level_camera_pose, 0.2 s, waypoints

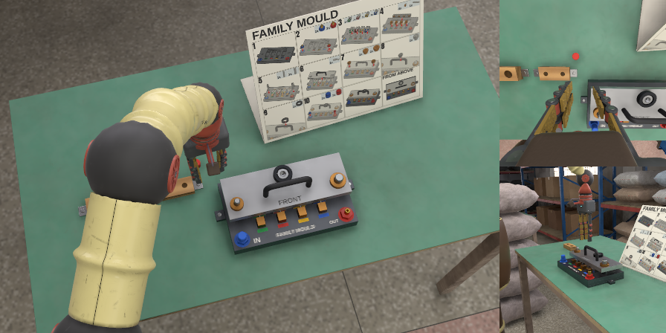R -83 1314 581, 0 100 -1, 96 0 30, 42. Base. Camera 1433, 1 91 41, 100 -1 0
R479828395500600499596500530042 B500500500

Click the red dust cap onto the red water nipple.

R470840410500600500596500529042 B500499500
